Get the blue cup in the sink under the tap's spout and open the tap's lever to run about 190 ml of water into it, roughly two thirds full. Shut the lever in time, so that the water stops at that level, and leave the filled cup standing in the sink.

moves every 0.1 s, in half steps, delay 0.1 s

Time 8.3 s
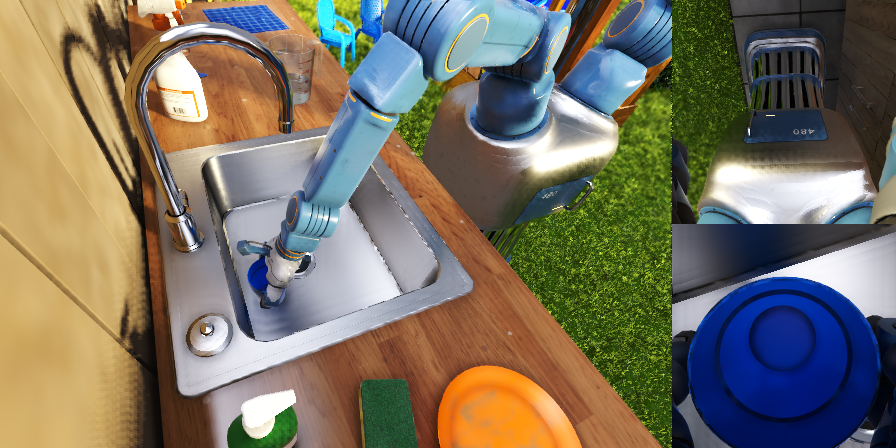C549 R476656342463593498495500600072t500451616i515545617m485545617e529537359 L660564351500600500408500461114t500572616i515429617m485429617e683483420

Rt500500499i500495500m500495500
Rt500501500i500499500m500499500
Rt500503500i500498500m500498500
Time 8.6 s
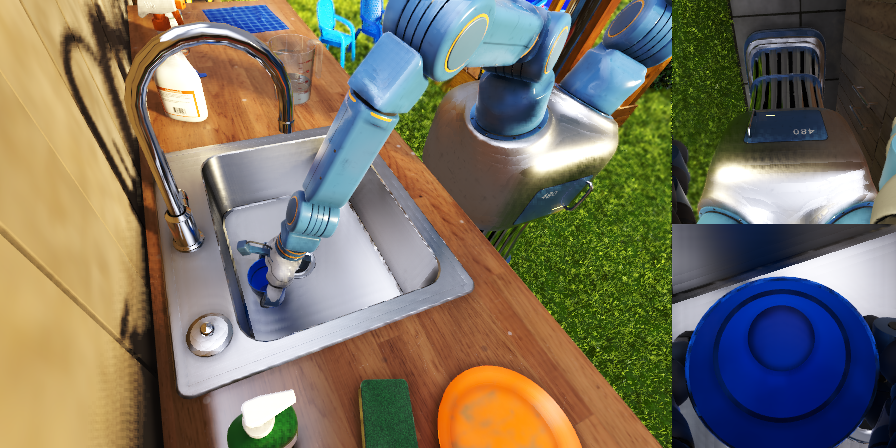C549 R476656342463593498495500600069t500451616i515543617m485543617e529537359 L660564351500600500408500461114t500572616i515429617m485429617e683483420

Rt500507500i500497500m500497500
Rt500508500i500496500m500496500
R501492503i500495499m500494499
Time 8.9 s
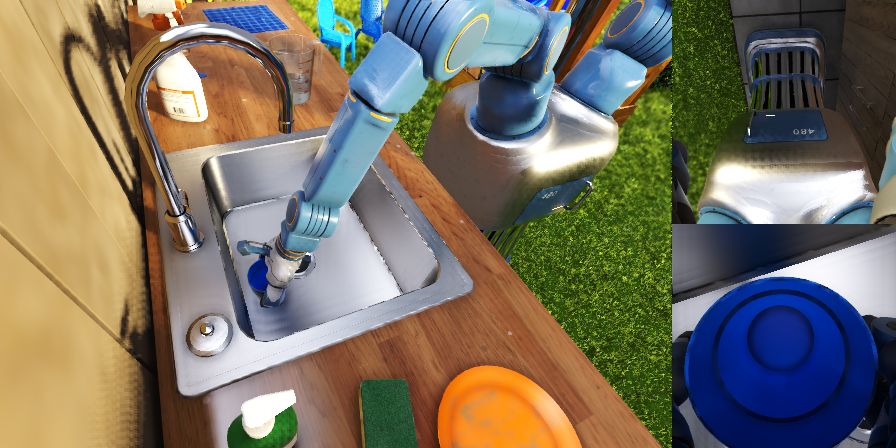C549 R476656342463593498495500600068t500452616i515543618m485543618e529537359 L660564351500600500408500461114t500572616i515429617m485429617e683483420

R503478507t500507499i500494499
R510476521m500493499
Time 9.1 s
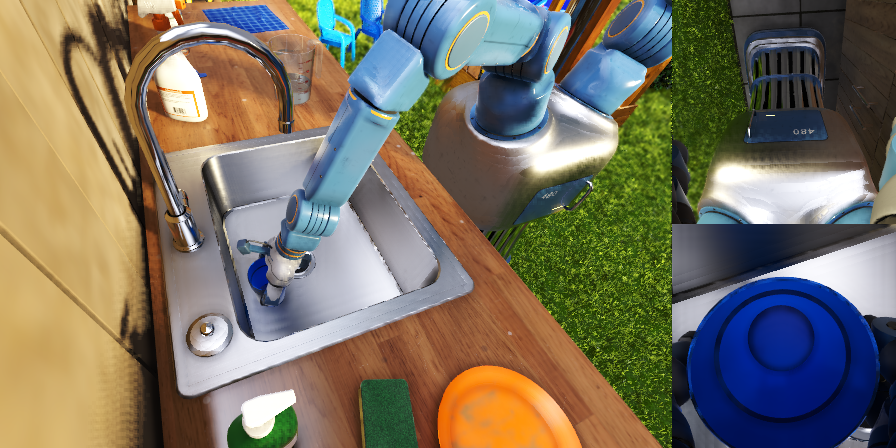C549 R476655342463593498495500600066t500453616i515542617m485543617e529537359 L660564351500600500408500461114t500572616i515429617m485429617e683483420

R519486543
R528496561
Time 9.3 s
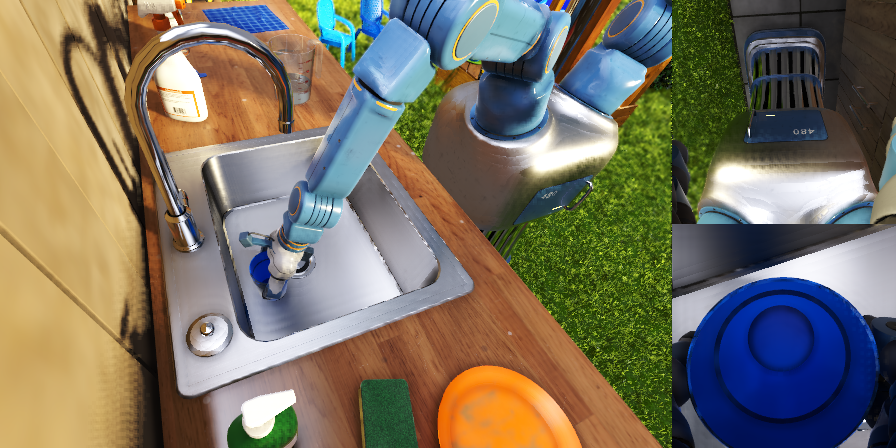C549 R478652345463593498495500600066t500454616i515542617m485543617e531534359 L660564351500600500408500461114t500572616i515429617m485429617e683483420

R531498568e547504457
R528500565e534510468
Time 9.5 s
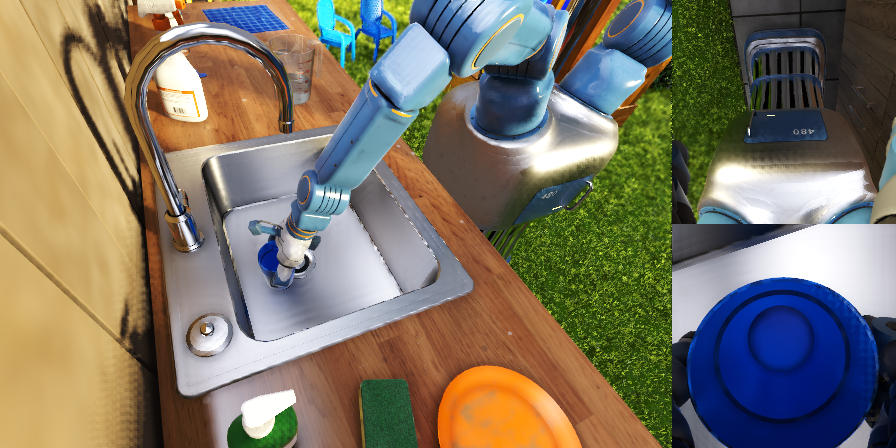C549 R481652353463593498495500600066t500454616i515542617m485543617e536533355 L660564351500600500408500461114t500572616i515429617m485429617e683483420

R522504556e524516476
R517514539e516522480
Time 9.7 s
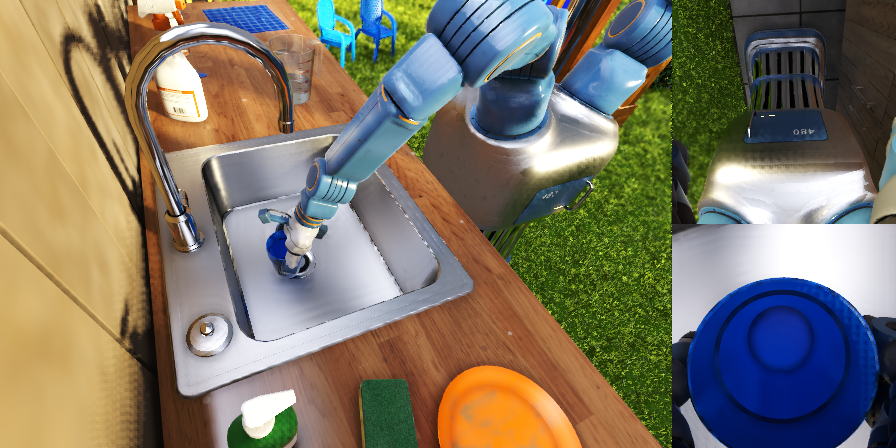C549 R484652360463593498495500600066t500454616i515542617m485543617e540534351 L660564351500600500408500461114t500572616i515429617m485429617e683483420

R507522517e504526488
R501520506
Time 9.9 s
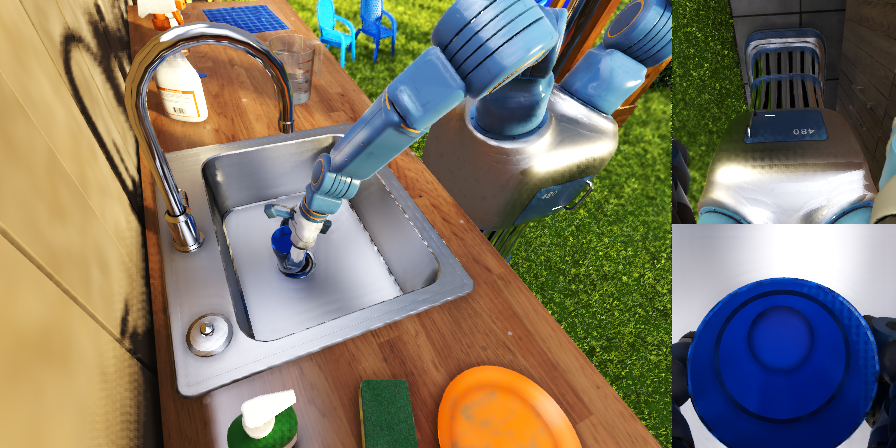C549 R486654363463593498495500600066t500454616i515542617m485543617e542536349 L660564351500600500408500461114t500572616i515429617m485429617e683483420

hold
hold
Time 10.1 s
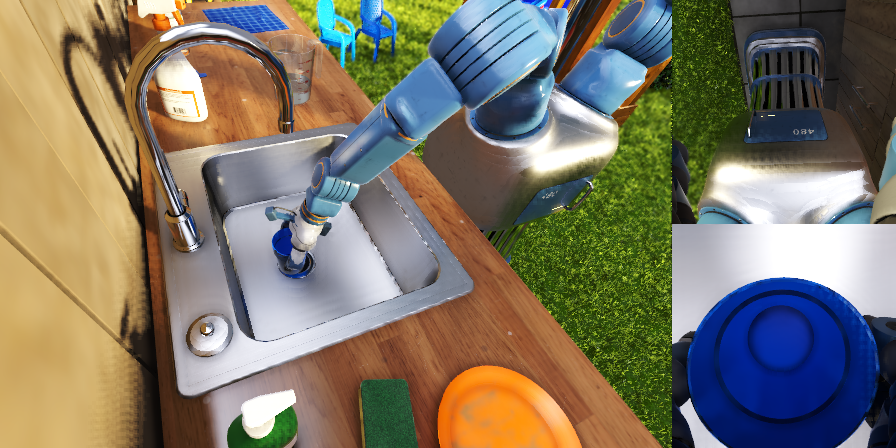C549 R485656363463593498495500600066t500454616i515542617m485543617e542539348 L660564351500600500408500461114t500572616i515429617m485429617e683483420

hold
hold
Rt500503500i500497500m500497500
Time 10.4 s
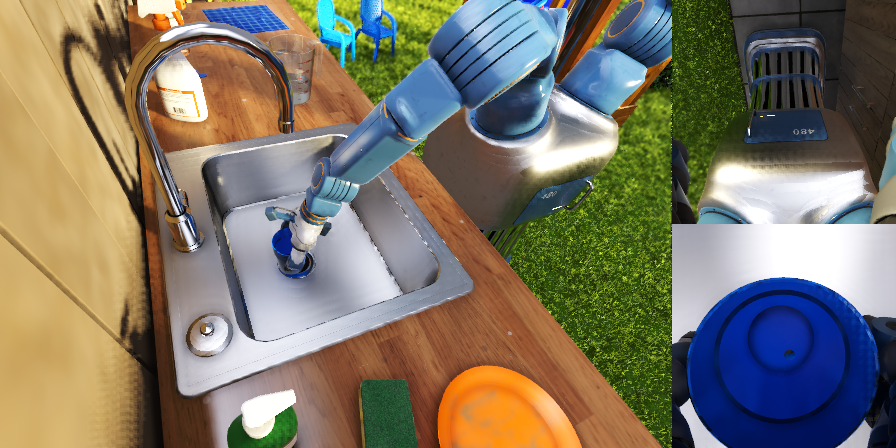C549 R485656363463593498495500600066t500454616i515542617m485543617e542539348 L660564351500600500408500461114t500572616i515429617m485429617e683483420

Rt500499500i500499500m500499500
Ri500501500m500501500
Rt500499500i500502500m500502500
Rt500498500i500503500m500503500
Rt500497500i500503500m500503500
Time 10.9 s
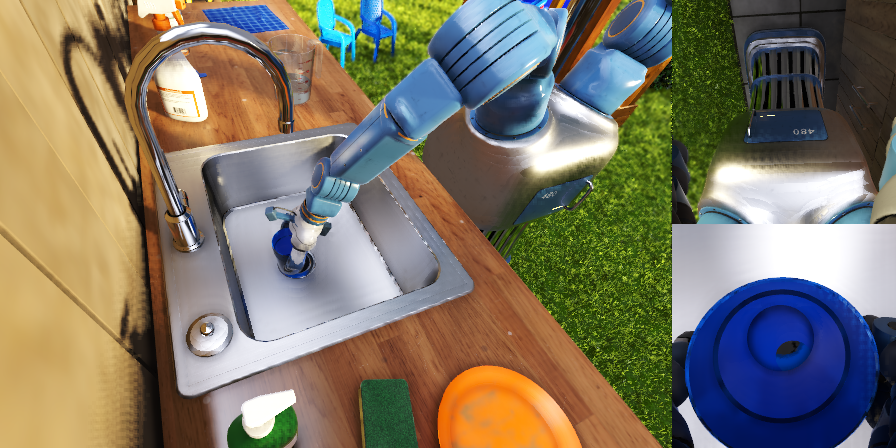C549 R485656363463593498495500600069t500452616i515543617m485544617e542539348 L660564351500600500408500461114t500572616i515429617m485429617e683483420

Rt500491500i500510500m500510500
Rt500488500i500513500m500513500
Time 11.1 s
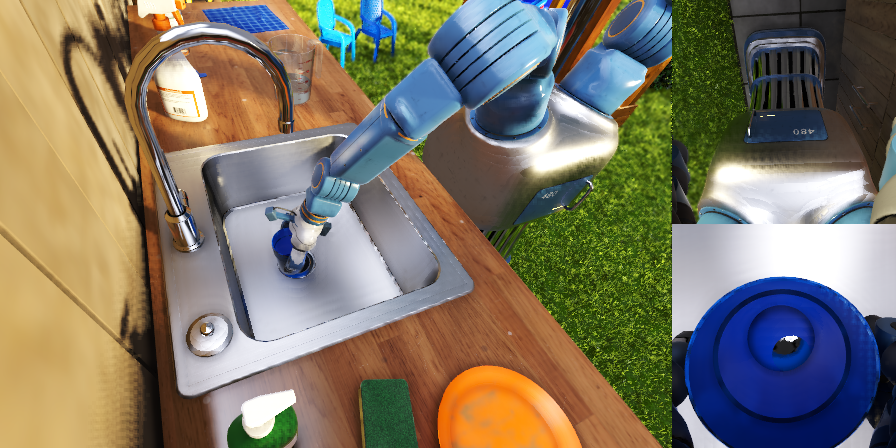C549 R485656363463593498495500600072t500450616i515545617m485546617e542539348 L660564351500600500408500461114t500572616i515429617m485429617e683483420

Rt500492500m500511500
hold
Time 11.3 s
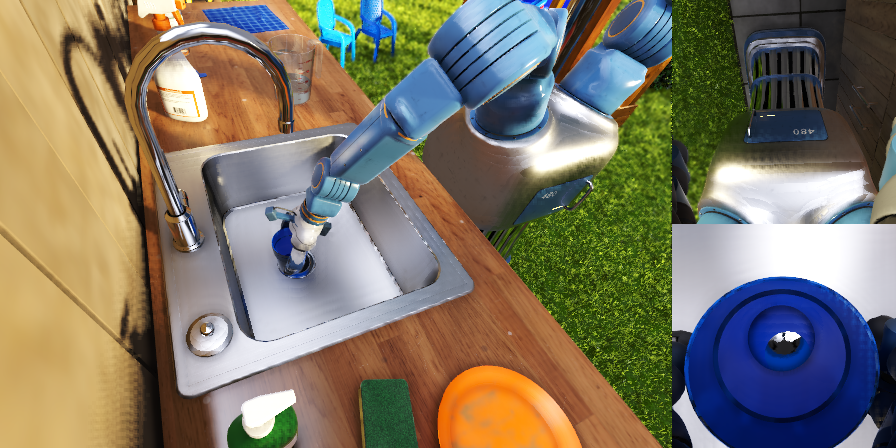C549 R485656363463593498495500600087t500443616i515552618m485553618e542539348 L660564351500600500408500461114t500572616i515429617m485429617e683483420

hold
hold
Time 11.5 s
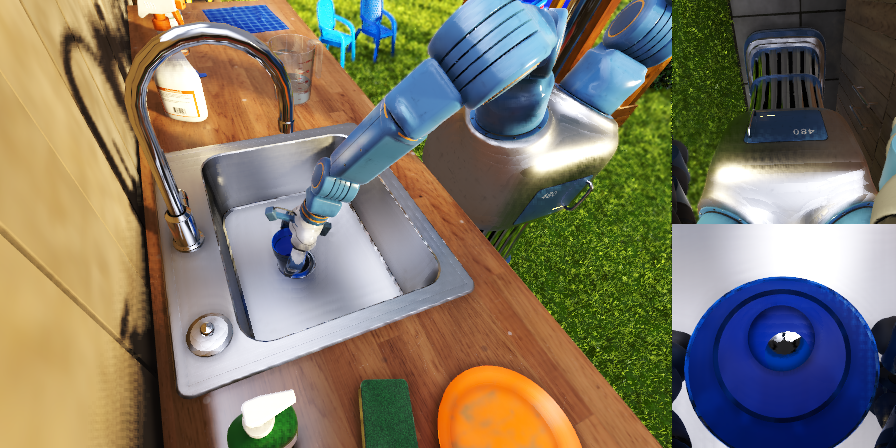C549 R485656363463593498495500600092t500441616i515556618m485557618e542539348 L660564351500600500408500461114t500572616i515429617m485429617e683483420

R504490501
R509474501
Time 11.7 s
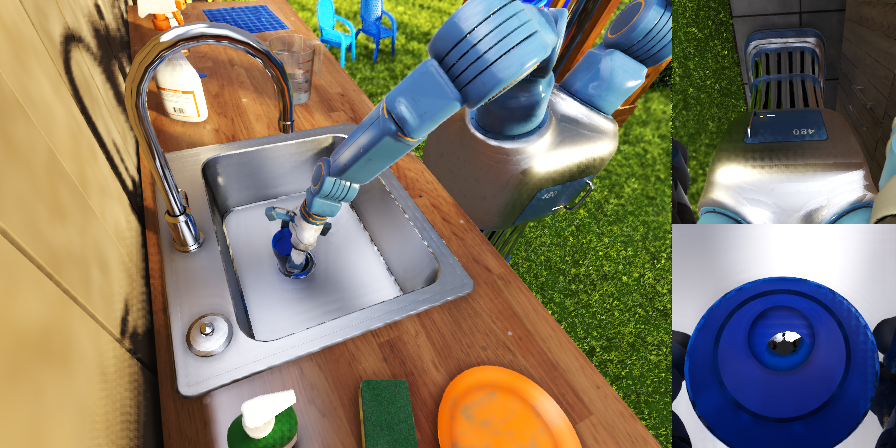C549 R486656363463593498495500600093t500441616i515557617m485557618e542539348 L660564351500600500408500461114t500572616i515429617m485429617e683483420

R514452500
R522432500
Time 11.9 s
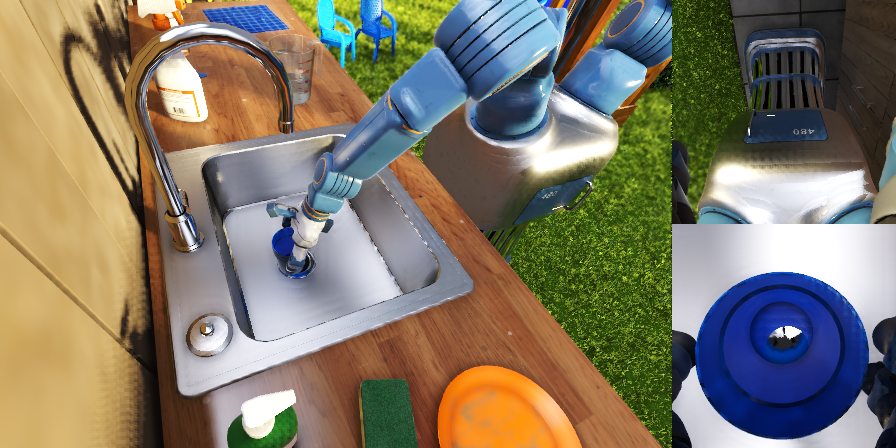C549 R487652363463593498495500600093t500441616i515557617m485557618e543536348 L660564351500600500408500461114t500572616i515429617m485429617e683483420

R523420502
R525418503
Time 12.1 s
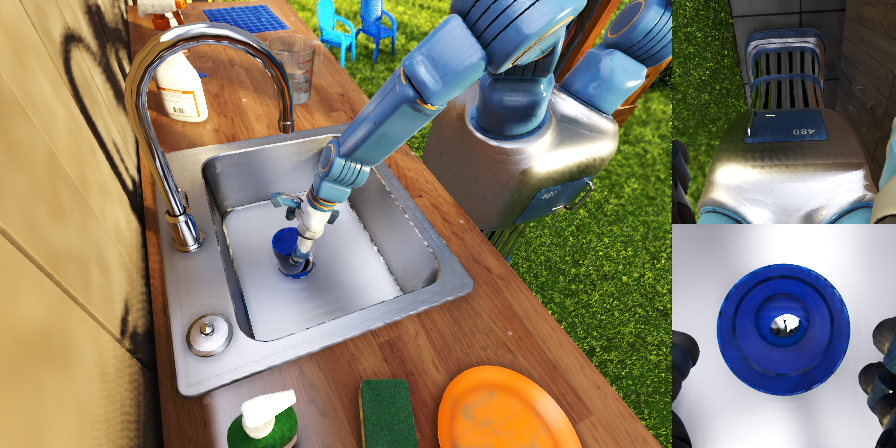C549 R489644363463593498495500600093t500441616i515557617m485557618e545529350 L660564351500600500408500461114t500572616i515429617m485429617e683483420

R519436501
R509472501
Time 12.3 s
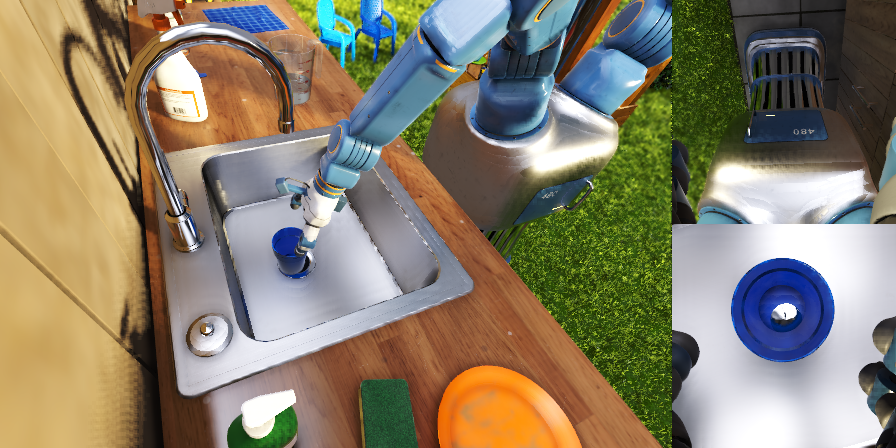C549 R492635363463593498495500600093t500441616i515557617m485557618e548519354 L660564351500600500408500461114t500572616i515429617m485429617e683483420

R502496501
hold
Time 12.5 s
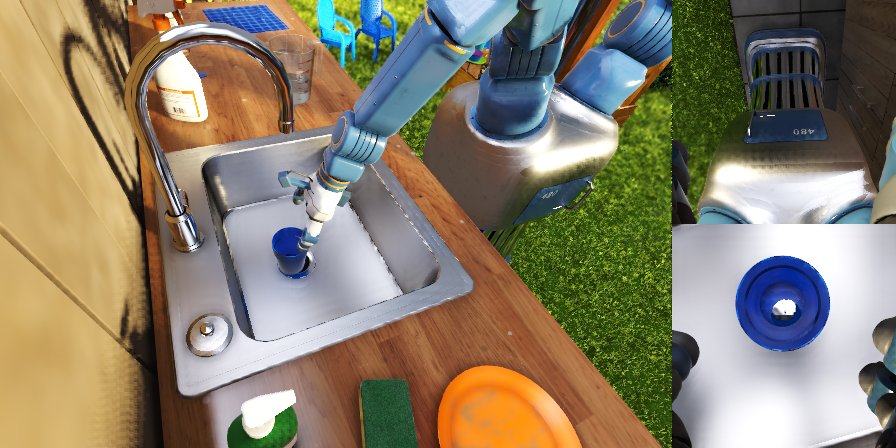C549 R493633364463593498495500600093t500441616i515557617m485557618e549515356 L660564351500600500408500461114t500572616i515429617m485429617e683483420

hold
R491486513497494501500t500506500i500494500m500495500
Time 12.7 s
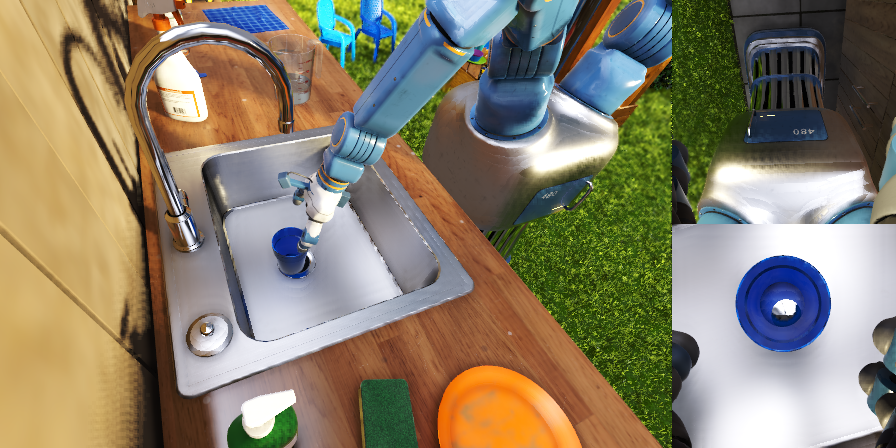C549 R493633363463593498495500600093t500441616i515557617m485557618e549515356 L660564351500600500408500461114t500572616i515429617m485429617e683483420

R479470527492490502500t500512500i500489500m500489500
R468456543487486501500t500512500i500488500m500488500e472464554
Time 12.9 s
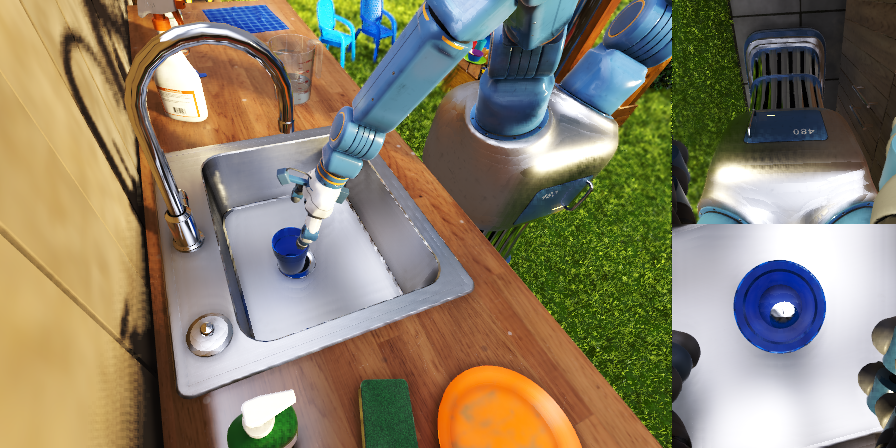C549 R491631365463593496492501600090t500443616i515555617m485556618e548514357 L660564350500600500408500461114t500572616i515429617m485429617e683483420

R460446555486482502500t500512500i500488500m500489500e464456573
R456440560484480501500t500512500i500488500m500488500e468458578
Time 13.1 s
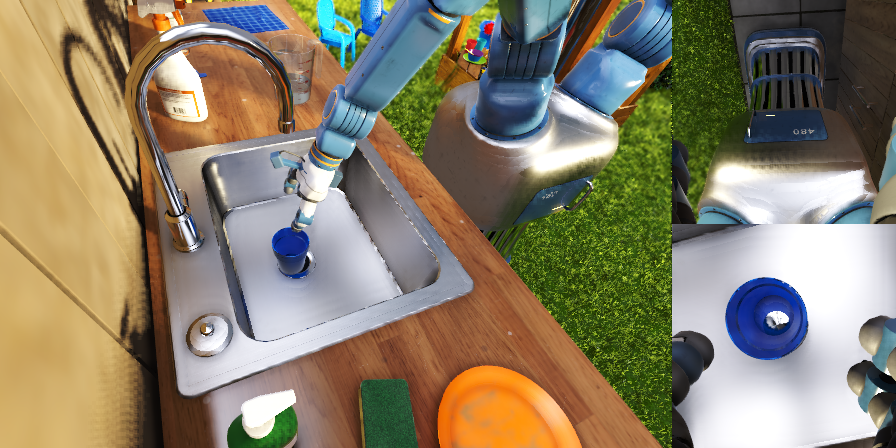C549 R487626370463592489486507599075t500451616i515548617m485548618e546510362 L660564350500600500408500461114t500572616i515429617m485429617e683483420

R454440556484480501500t500512500i500488500m500488500e473466571
R452440547484480501500t500512500i500488500m500488500e478476560
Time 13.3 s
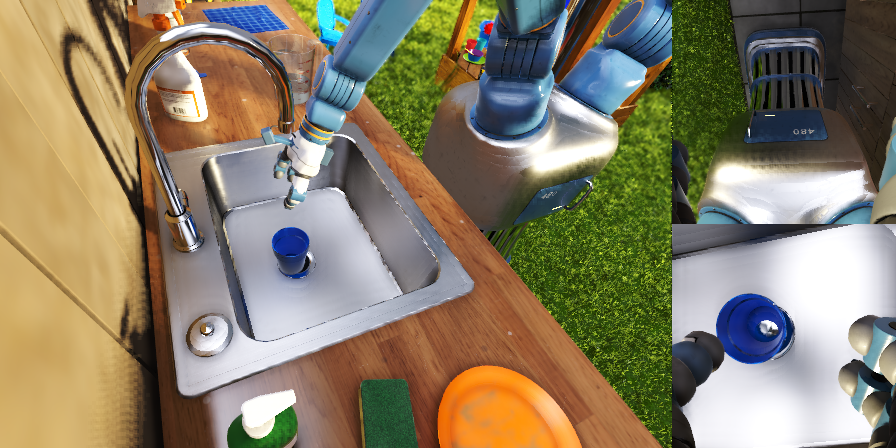C549 R482619377463591480479512597063t500457616i515542617m485543618e542506371 L660564351500600500408500461114t500572616i515429617m485429617e683483420

R449440538484480501500t500512500i500488500m500488500
R447442527484480501500t500501500i500499500m500498500
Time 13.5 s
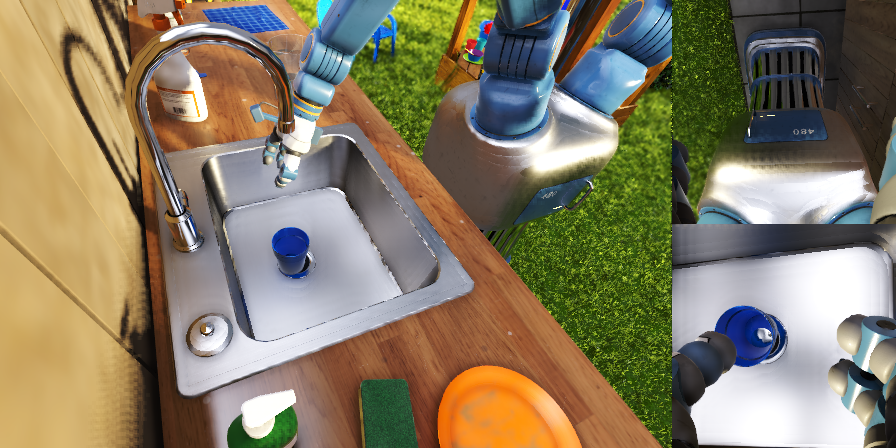C549 R477613382464589472471518594050t500463616i515536618m485537618e540503378 L660564351500600500408500461114t500572616i515429617m485429617e683483420

R445442516484480501500t500504499i500497499m500496499
R442442503484480501500t500504500i500496500m500496500
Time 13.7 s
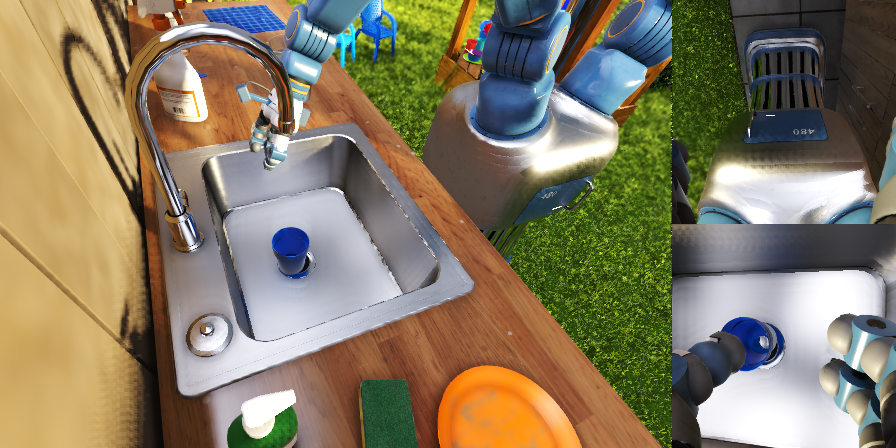C549 R471606384466587464464523590044t500466616i515533618m485533618e538502382 L660564351500600500408500461114t500572616i515429617m485429617e683483420

R437444493484480501500t500503499i500498499m500497499
R432444482484482501500t500504499i500497499m500497499
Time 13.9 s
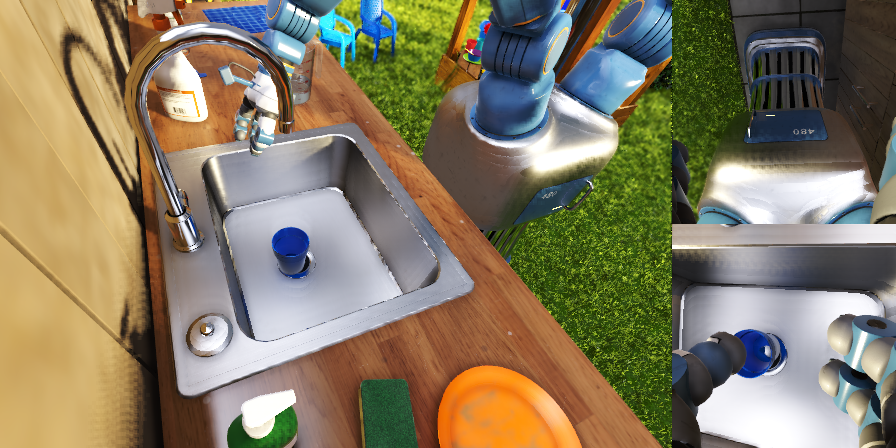C549 R464600384469585457457528586040t500468616i515532617m485532617e535503383 L660564351500600500408500461114t500572616i515429617m485429617e683483420

R431444474486482503500t500502500i500497500m500497500
R432450468486484503500t500501500i500499500m500499500
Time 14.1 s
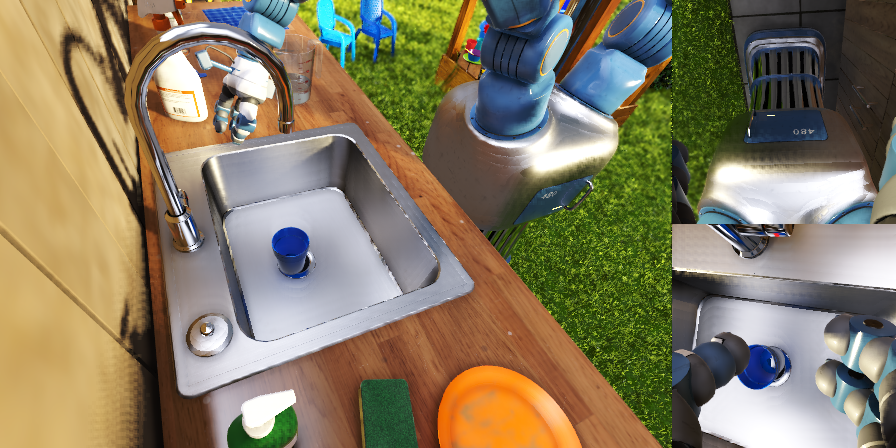C549 R457593382472582450451533581037t500470615i515530617m485530617e532505384 L660564351500600500408500461114t500572616i515429617m485429617e683483420

R436460463489486502500t500500501
R445476457492492502500
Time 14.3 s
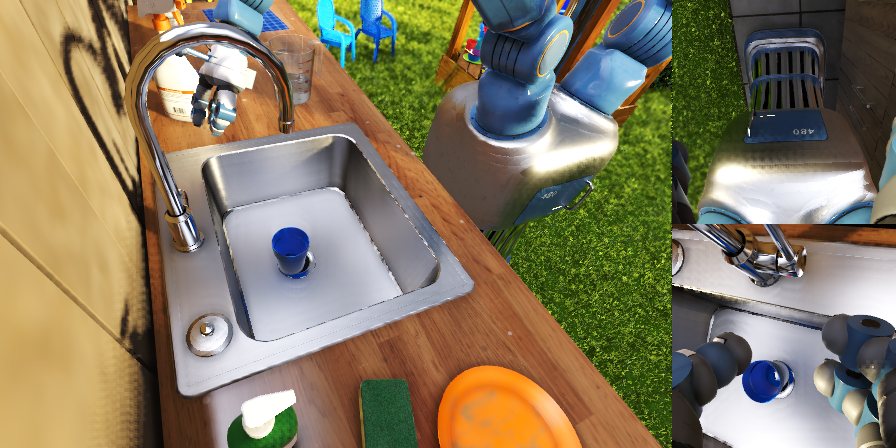C549 R449588378475579445446536576036t500471615i515529617m485529617e529509385 L660564351500600500408500461114t500572616i515429617m485429617e683483420

R452490454496496502500t500503500i500498500m500498500
R464496458t500501500i500501500m501500500
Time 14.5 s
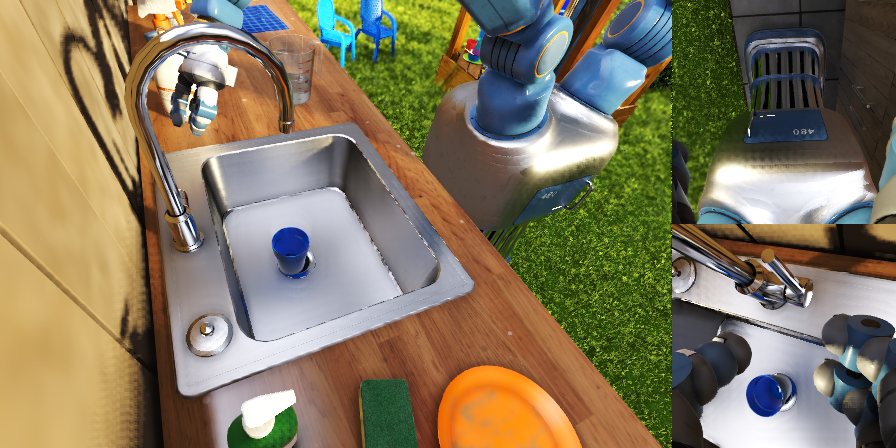C549 R444586373476578442444538574036t500470616i515529617m485529617e525513385 L660564351500600500408500461114t500572616i515429617m485429617e683483420

R476498468t500503499i500498500m500498500
R487500484t500499500
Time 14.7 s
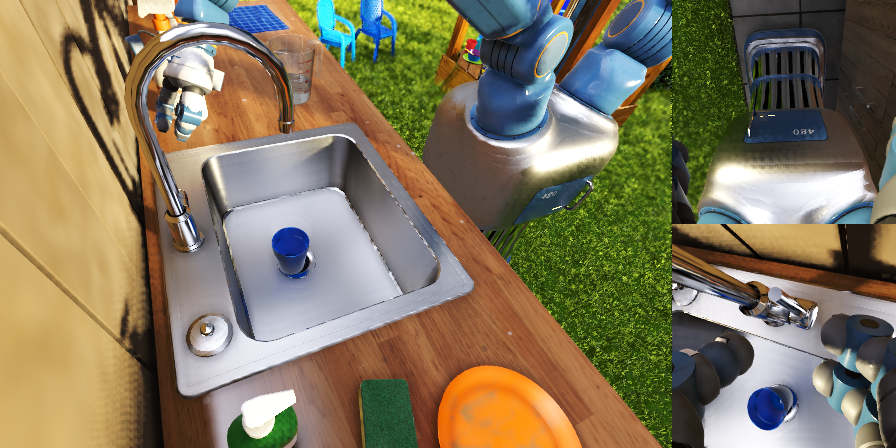C549 R440586369476578442443537573034t500472616i515529617m485529617e524516384 L660564351500600500408500461114t500572616i515429617m485429617e683483420

hold
hold
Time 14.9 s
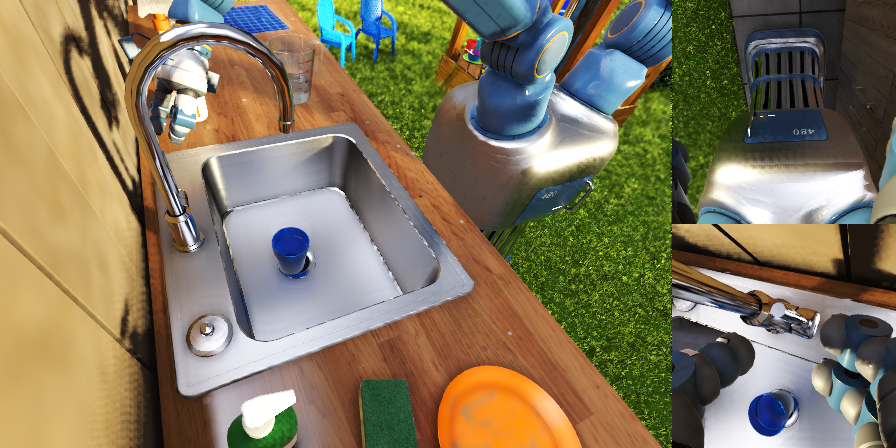C549 R439586368476578442443537573033t500472615i515528617m485528617e523518383 L660564351500600500408500461114t500572616i515429617m485429617e683483420

hold
R495516487t500501500i500498500m500499500
R489532473i500499500
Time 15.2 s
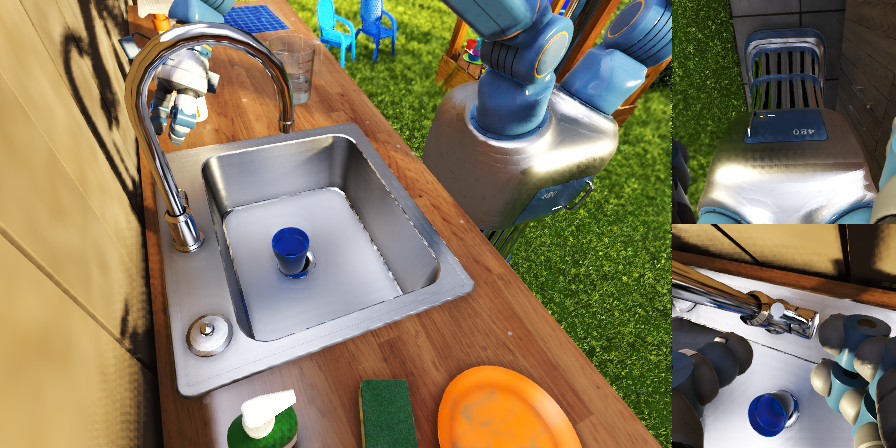C549 R439586368476578442443537573033t500471616i515527617m485527617e523518383 L660564351500600500408500461114t500572616i515429617m485429617e683483420

R487540469
R487538469t500501500m500499500
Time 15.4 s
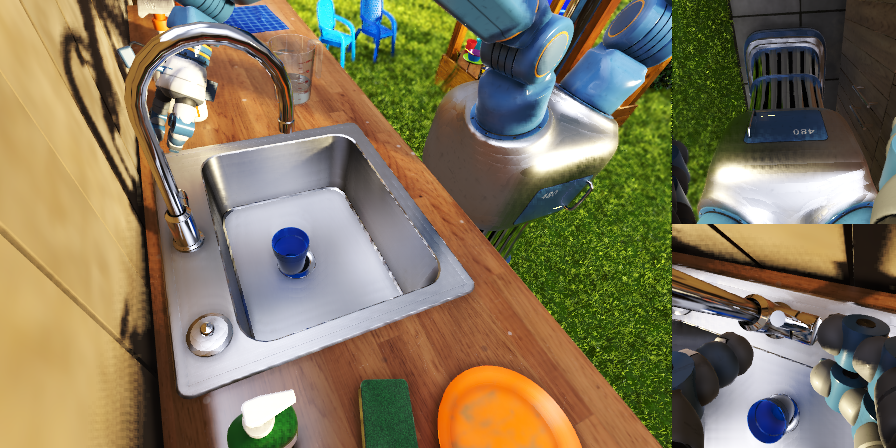C549 R438590365476578442443537573032t500472616i515527617m485527617e522520382 L660564351500600500408500461114t500572616i515429617m485429617e683483420

R490528476t500503499i500498499m500497499
R494520484t500501500i500500501m500499500
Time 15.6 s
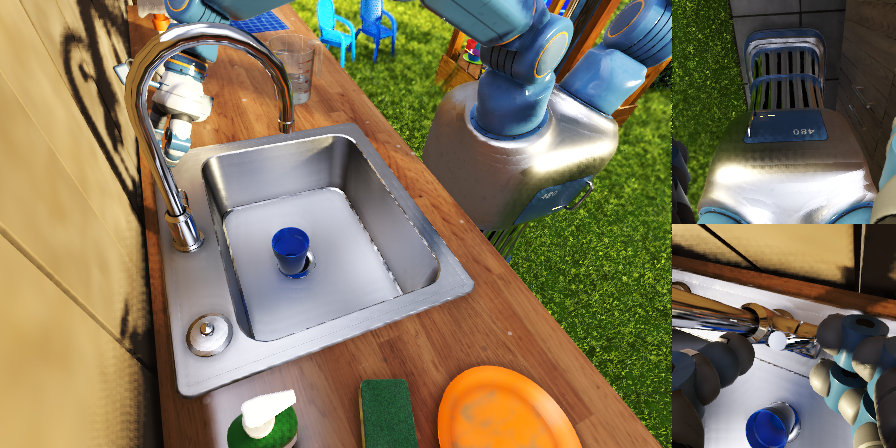C549 R436594361476578442443537573032t500472616i515527617m485527617e520524381 L660564351500600500408500461114t500572616i515429617m485429617e683483420

Rt500503499i500498499m500498499
R499502497t500499501i500500501m500501501
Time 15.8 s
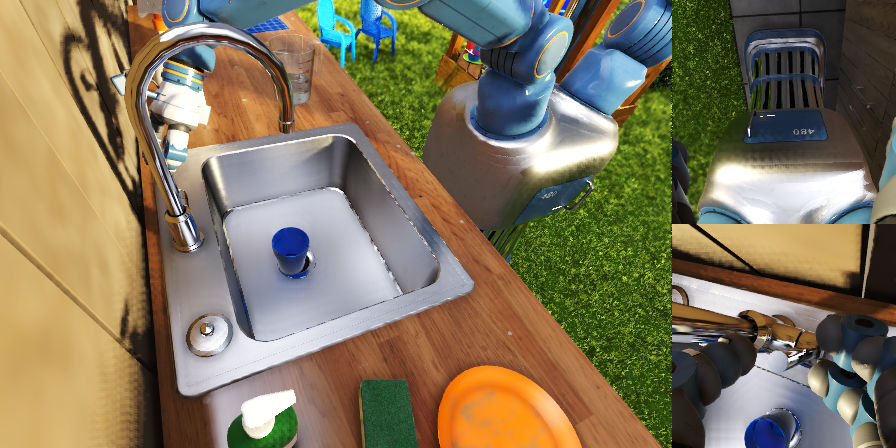C549 R436596359476578442443537573029t500473615i515526617m485525617e520526380 L660564351500600500408500461114t500572616i515429617m485429617e683483420

R500500500e499506494
hold
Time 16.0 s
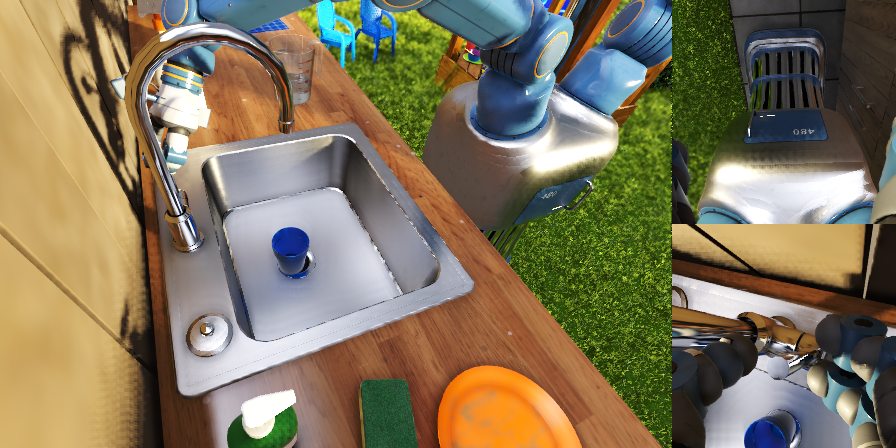C549 R435597359476578442443537573028t500474615i515526617m485525617e520526380 L660564351500600500408500461114t500572616i515429617m485429617e683483420

hold
Rt500503500i500497500m500497500
